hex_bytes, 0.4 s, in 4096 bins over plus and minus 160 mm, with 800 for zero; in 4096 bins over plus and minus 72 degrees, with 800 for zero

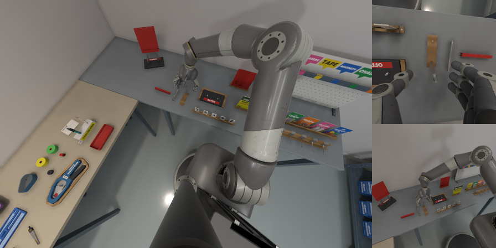R 2 703 559, -11 99 4, -93 -11 35, 88, tips 0 -63 176, 30 49 178, 0 48 178, -30 48 178. Base. Camera 816, 0 93 36, 100 0 0

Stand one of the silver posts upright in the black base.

7FF7F586E800800800A43800892801800748801800748801800748801800800800
